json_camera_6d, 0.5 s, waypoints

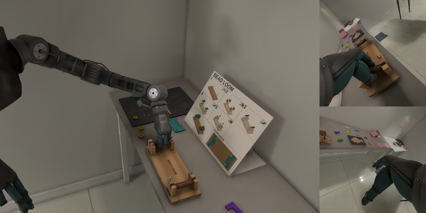R -369 226 676, -1 83 56, 85 30 -43, 96, tips 15 -12 123, 24 105 124, 6 106 125, -10 40 66. L 5 162 1205, -1 83 55, -30 -53 79, 5, tips 14 -36 123, 23 -59 124, 6 -55 124, -11 -43 56. Base. Camera 866, 0 -83 -56
{"right": {"position": [-0.369, 0.226, 0.676], "rotation": [0.522, -0.476, 0.708, 0.853, 0.296, -0.430], "gripper": 0.096, "thumb": [0.015, -0.012, 0.123], "index": [0.024, 0.105, 0.124], "middle": [0.006, 0.106, 0.125], "ring": [-0.010, 0.040, 0.066]}, "left": {"position": [0.005, 0.162, 1.205], "rotation": [-0.955, 0.158, -0.252, -0.298, -0.530, 0.794], "gripper": 0.005, "thumb": [0.014, -0.036, 0.123], "index": [0.023, -0.059, 0.124], "middle": [0.006, -0.055, 0.124], "ring": [-0.011, -0.043, 0.056]}, "base": [0.000, 0.000, 0.000]}

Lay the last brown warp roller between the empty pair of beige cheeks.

{"right": {"position": [-0.369, 0.226, 0.676], "rotation": [0.522, -0.476, 0.708, 0.853, 0.296, -0.430], "gripper": 0.096, "thumb": [0.015, -0.012, 0.123], "index": [0.023, 0.106, 0.124], "middle": [0.006, 0.106, 0.125], "ring": [-0.010, 0.040, 0.066]}, "left": {"position": [0.004, 0.162, 1.205], "rotation": [-0.955, 0.158, -0.253, -0.298, -0.530, 0.794], "gripper": 0.005, "thumb": [0.014, -0.036, 0.123], "index": [0.023, -0.059, 0.124], "middle": [0.006, -0.055, 0.124], "ring": [-0.011, -0.043, 0.057]}, "base": [0.000, 0.000, 0.000]}
